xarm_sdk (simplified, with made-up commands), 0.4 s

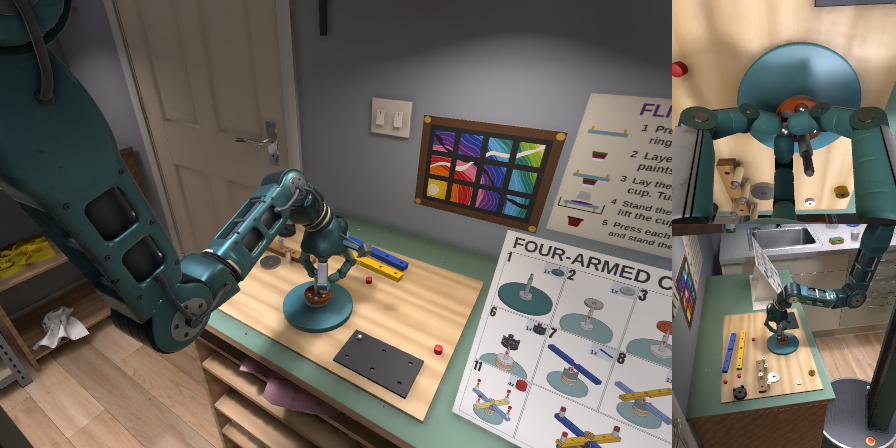R 440 121 65, 0 -1 -100, -98 20 0, 9, tips 0 -12 136, 11 6 136, -11 7 135. Base. Camera 115 -361 547, 51 70 -50, 80 -59 -1
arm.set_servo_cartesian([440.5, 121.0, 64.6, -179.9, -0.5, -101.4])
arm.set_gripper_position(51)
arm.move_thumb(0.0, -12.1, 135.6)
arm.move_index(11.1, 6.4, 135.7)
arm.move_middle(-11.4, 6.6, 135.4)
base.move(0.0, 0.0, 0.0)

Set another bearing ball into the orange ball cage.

arm.set_servo_cartesian([439.1, 121.5, 62.6, -180.0, -0.1, -101.5])
arm.set_gripper_position(0)
arm.move_thumb(0.0, -10.0, 134.2)
arm.move_index(8.0, 4.6, 133.7)
arm.move_middle(-8.2, 4.8, 133.4)
